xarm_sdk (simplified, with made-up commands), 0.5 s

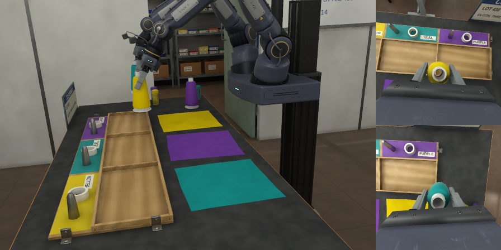R 621 -109 206, 34 4 -94, 14 -99 1, 53. L 624 212 208, 50 0 -87, 0 -100 0, 53. Base. Camera 654 1528 470, -15 -94 -32, -98 18 -5
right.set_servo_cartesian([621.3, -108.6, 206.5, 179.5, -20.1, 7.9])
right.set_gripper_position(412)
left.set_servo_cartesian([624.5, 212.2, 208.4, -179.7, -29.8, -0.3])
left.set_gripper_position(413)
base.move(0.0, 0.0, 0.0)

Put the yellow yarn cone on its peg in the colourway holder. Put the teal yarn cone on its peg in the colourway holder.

right.set_servo_cartesian([621.2, -109.8, 207.6, 179.5, -20.1, 7.9])
right.set_gripper_position(366)
left.set_servo_cartesian([624.1, 211.0, 209.3, -179.7, -29.8, -0.3])
left.set_gripper_position(363)
base.move(5.9, 33.0, 0.0)
